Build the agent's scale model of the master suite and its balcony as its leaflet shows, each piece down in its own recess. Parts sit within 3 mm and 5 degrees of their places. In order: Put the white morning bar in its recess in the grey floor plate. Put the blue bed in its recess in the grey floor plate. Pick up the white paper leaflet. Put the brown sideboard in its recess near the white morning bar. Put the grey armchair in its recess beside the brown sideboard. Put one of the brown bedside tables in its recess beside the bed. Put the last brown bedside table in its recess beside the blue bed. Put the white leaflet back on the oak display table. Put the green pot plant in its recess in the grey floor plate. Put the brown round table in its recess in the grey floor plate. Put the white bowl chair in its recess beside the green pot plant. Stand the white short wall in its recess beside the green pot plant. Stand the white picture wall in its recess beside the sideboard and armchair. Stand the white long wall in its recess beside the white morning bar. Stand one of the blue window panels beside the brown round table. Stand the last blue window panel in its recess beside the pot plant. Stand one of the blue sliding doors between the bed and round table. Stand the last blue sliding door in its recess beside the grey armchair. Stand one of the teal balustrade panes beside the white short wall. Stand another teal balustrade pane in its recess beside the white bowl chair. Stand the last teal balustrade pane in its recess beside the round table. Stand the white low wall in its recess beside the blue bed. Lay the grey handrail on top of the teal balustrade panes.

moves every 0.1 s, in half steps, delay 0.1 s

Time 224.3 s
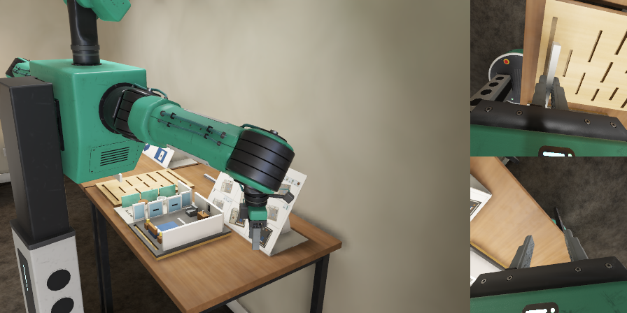C519 R518653498500600500510500400052e511559413 L371655642498600497581503559009e291560652

L572492425494500500500e592532566
L572496425494500500500e606530565
L574496426496500502500
L572498425494502503500
L574496426496502502500
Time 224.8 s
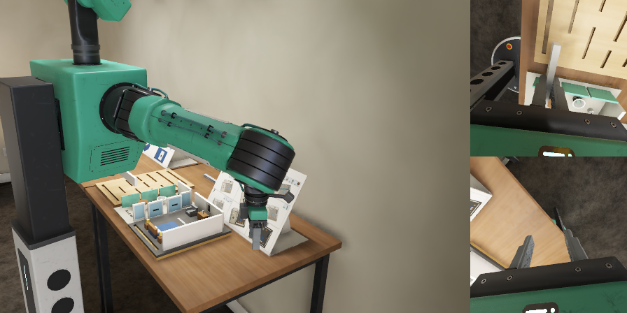C519 R518653498500600500510500400052e511559414 L392653622496600493581508558009e320570669

L571498424496500502500
L568498421494500500500e632538522
L562498418493500502500e632536510
L555496414e630540498
L545496408496502502500e624544487
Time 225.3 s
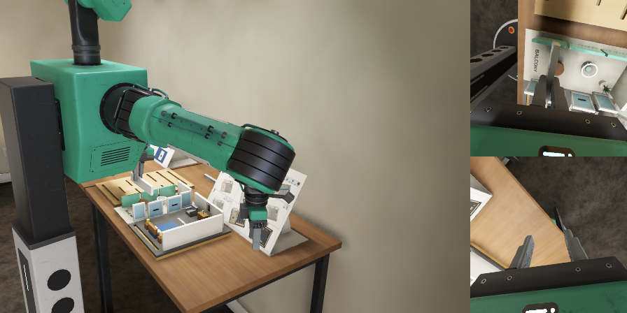C519 R518653498500600500510500400052e511559413 L410653603494599489581511557009e350580675

L533498402496502502500e619546477
L523502399496500502500e612550467
L513506398494500500500e602552458
L508524403494500500500
L504546416494500503500
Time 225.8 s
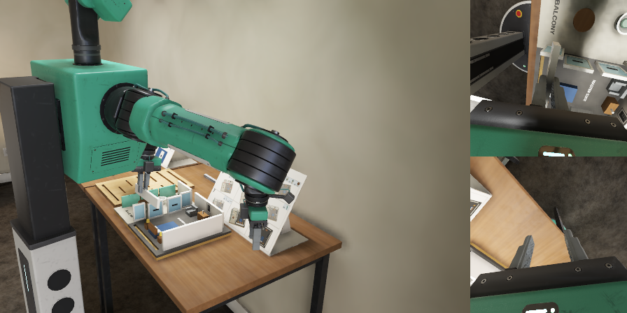C519 R518653498500600500510500400052e511559413 L420654573492599485581515556009e388597664

L501564441494502503500
L499570466494502500500
L498558485
L497542494
L499520499
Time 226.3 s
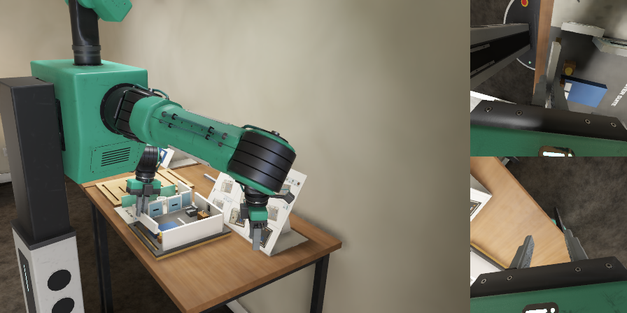C519 R518653498500600500510500400052e511559413 L421671561490598481581519555009e390609657

hold
hold
hold
L496500502
hold
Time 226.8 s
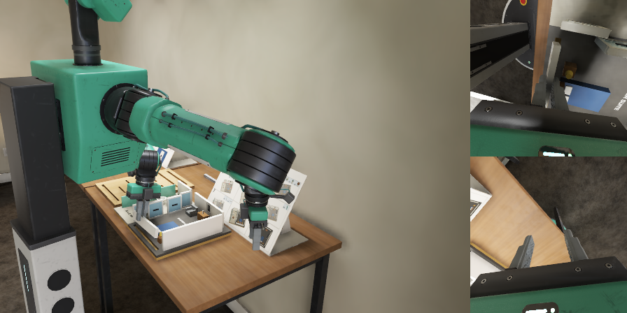C519 R518653498500600500510500400052e511559413 L421672561490598481581519555009e390609657

L497506500
L499518499
L500524497
L499520499
L497514500
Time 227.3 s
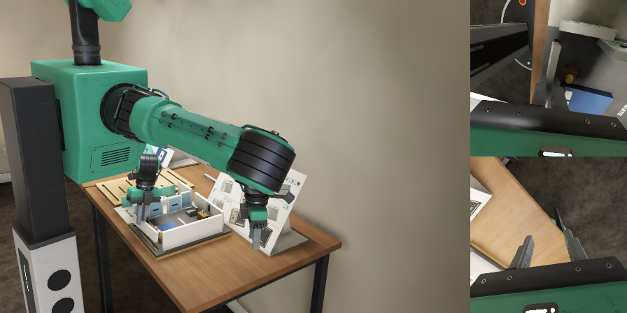C519 R518653498500600500510500400052e511559413 L421677560490598481582519555009e389611656

L499512501
L499508501
L499504504
L497502506503500494500
L495502506511498485500
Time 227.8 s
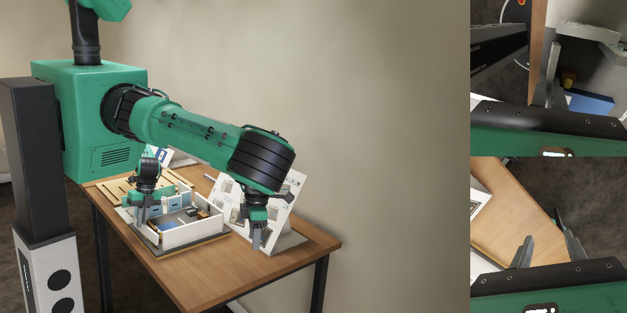C519 R518653498500600500510500400052e511559413 L421679561492598482581517555009e388612655

L494504503518498481500
L496508502521498484500
L496514502518498492500
L497516500517498502500
L497514500513500507500
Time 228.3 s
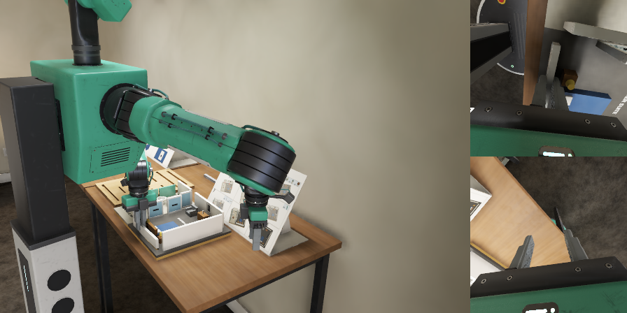C519 R518653498500600500510500400052e511559413 L421681561501600498581500558009e392616650

hold
hold
hold
L497504503500500500510
L497504503500500500507
hold
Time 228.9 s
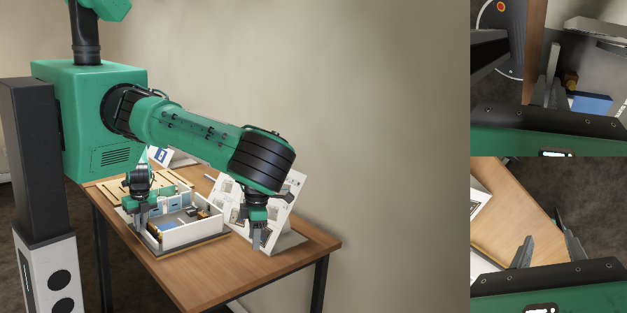C519 R518653498500600500510500400052e511559413 L421682561499600501581500558016e394617649

hold
L497476500
L499436499e519474509
L502412510e522460518
L511412529e513450531
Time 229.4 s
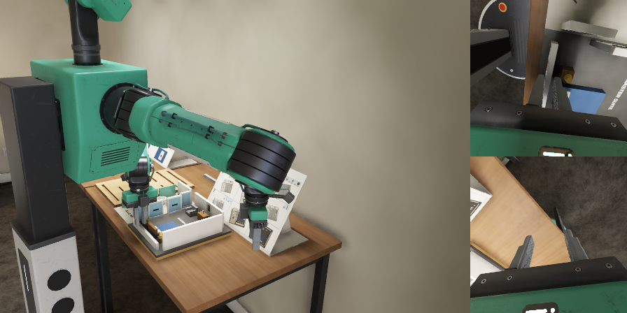C519 R518653498500600500510500400052e511559413 L421673561500600500581500558016e395615650

L519430553500500500522e492440544
L528452575
L536474588
L539490593
L539496593
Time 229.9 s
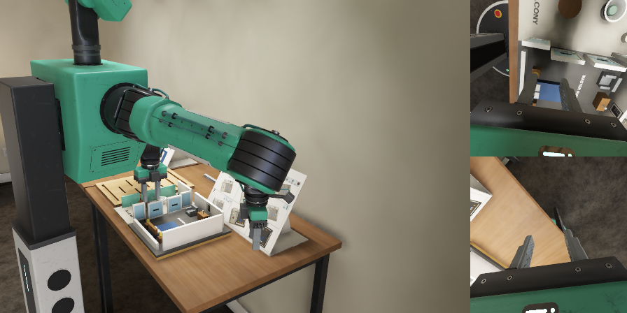C519 R518653498500600500510500400052e511559413 L428660580500600500581500558038e391599662

L539498593
L539500596
L539500596
L539498593
L539498593e472470515
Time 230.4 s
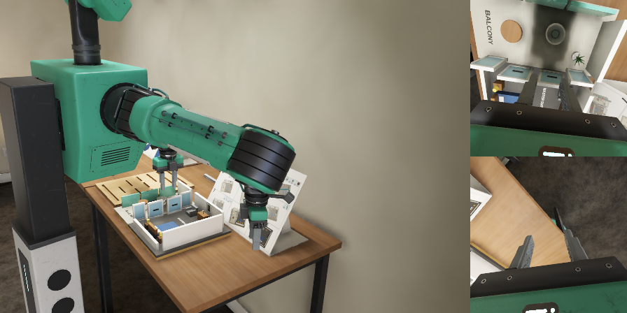C519 R518653498500600500510500400052e511559413 L441659609499600500582501558038e375585672

L539500596500500497500e478470512
L539500593
L538500595
L538498595
L541498595
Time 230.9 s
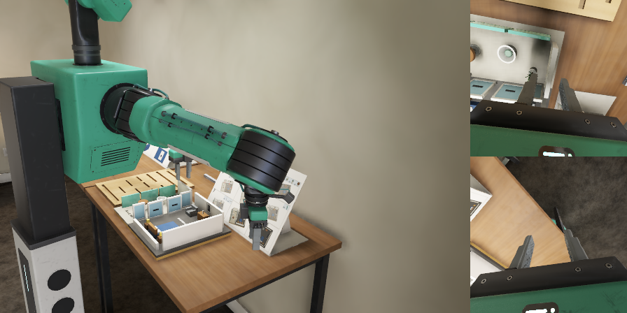C519 R518653498500600500510500400052e511559413 L452660635500600500582500558038e371580674

L539500593
L538500595e514490499
L539498596e520488499
L541498595
L539500593
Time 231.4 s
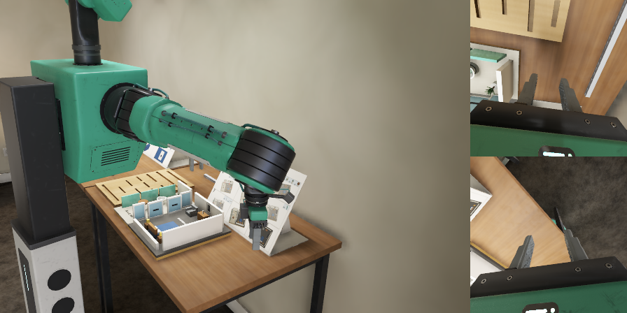C519 R518653498500600500510500400052e511559413 L464660662499600499582501558038e375578674

L539500593
L539504593
L538514592e550508484
L536530588e557518477
L528544570e557526474
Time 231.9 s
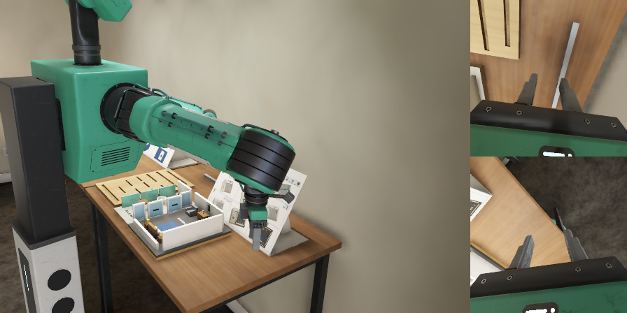C519 R518653498500600500510500400052e511559413 L475663688499600499582501558038e387580670

L514554540
L506544520504500498500
L499522504
hold
hold
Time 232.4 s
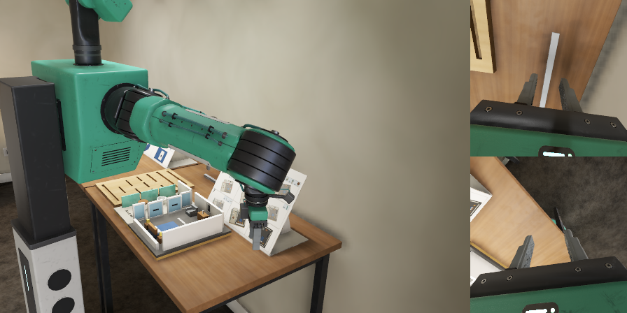C519 R518653498500600500510500400052e511559413 L477672693500600500582500558038e393585667

hold
L500516500
L503536500500498500500
L500554500
L497560500500500500491
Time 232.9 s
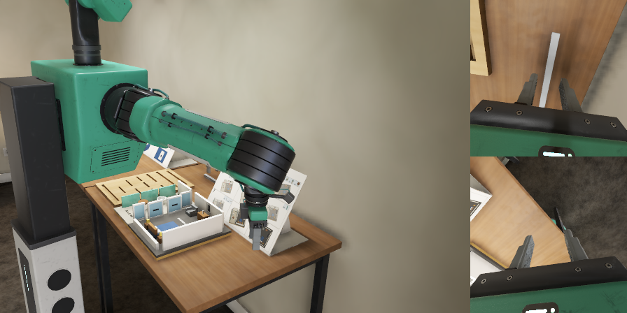C519 R518653498500600500510500400052e511559413 L478680693499600500581500558038e396589664

L497552500
L499534499
L497522500
L497514500
hold
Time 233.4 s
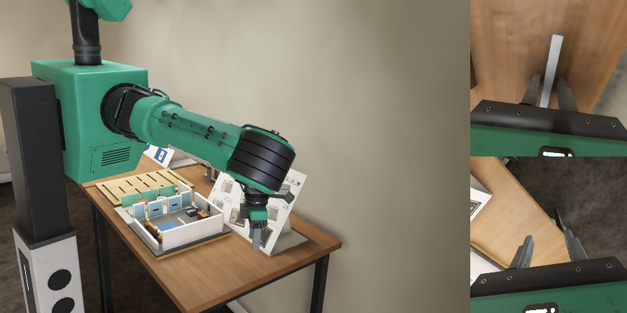C519 R518653498500600500510500400052e511559413 L477689694500600500581500558028e399595660

L496506499
hold
hold
L496502499500500500471
L496498499
hold
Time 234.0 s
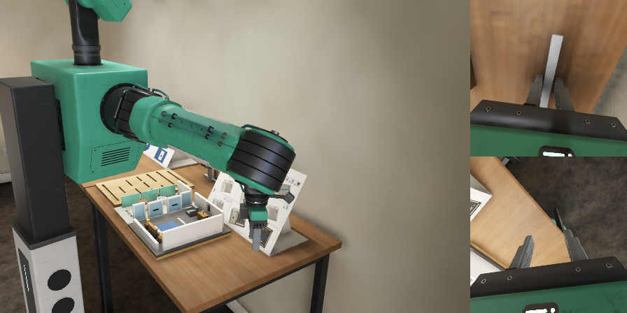C519 R518653498500600500510500400052e511559413 L477689693500600500581500558013e399595660

hold
hold
L497486500
L497470500501502499500e495480512
L499448499503514494500
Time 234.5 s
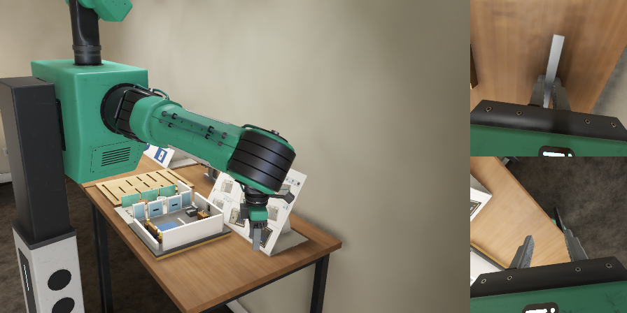C519 R518653498500600500510500400052e511559413 L478686694500600501582500558013e398593662

L499430499502526491500
L496422499502532491500
L497422497504532490500
L491424489504532490500e454460526
L484426479502534489500e449460526
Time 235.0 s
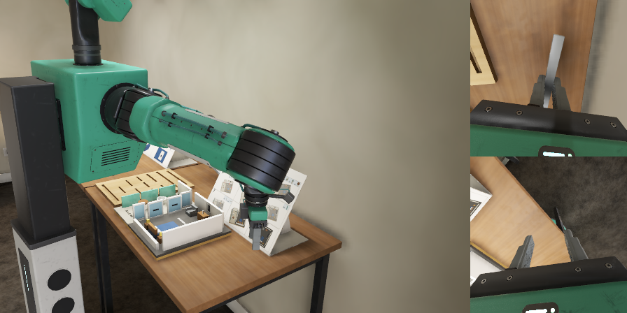C519 R518653498500600500510500400052e511559413 L477666692509600504594490532013e385582670

L472438469501534490500e439468522
L460452455501534490500e433478520
L453472445500532489500e428486516
L450488443498532487500
L448500441497534489500
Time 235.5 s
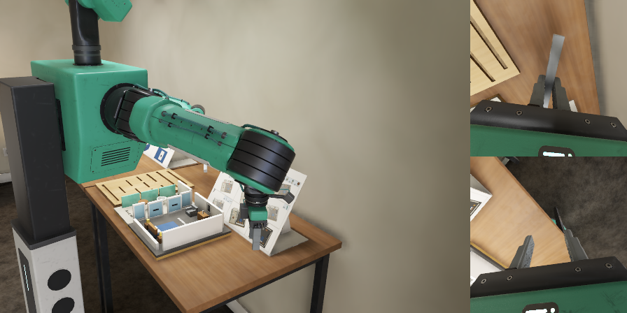C519 R518653498500600500510500400052e511559413 L467655680521598501598479501013e365576675

L447508440498534490500
L448512438498532490500
L448512438497532489500
L447510440494532489500e446502496
L447510440495534490500e449496496
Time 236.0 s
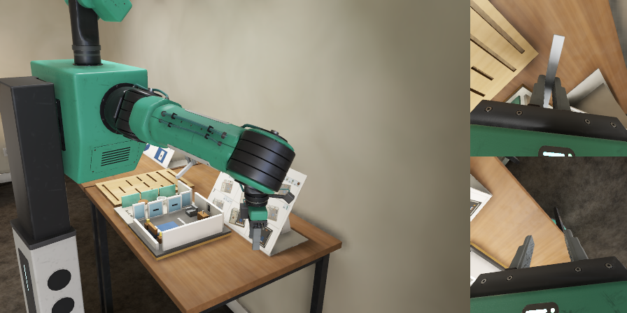C519 R518653498500600500510500400052e511559413 L453658664529595491591469471013e348577675

L447510437495534490500
L447512437494532489500
L447510440493532490500
L445510438493534490500
L447512437493534490500
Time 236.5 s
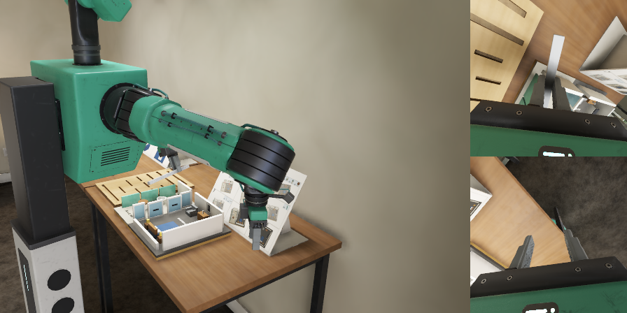C519 R518653498500600500510500400052e511559413 L439661647533591476573459446013e334578672

L447514440491532492500
L453514448493532493500
L460512455493530493500
L467516464493522496500e494502497
L479516475496514499500
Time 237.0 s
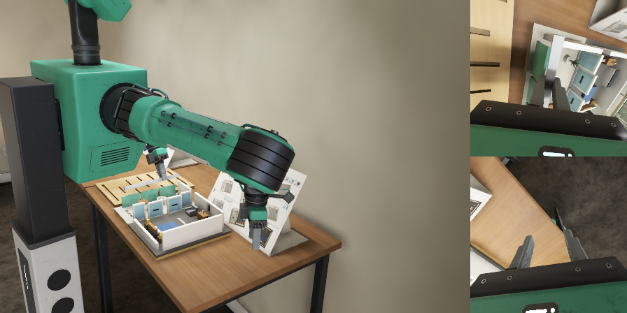C519 R518653498500600500510500400052e511559413 L428665634530587462554451431013e327579670

L490510488
L496502496
hold
hold
L497510500
L497524503501500499500
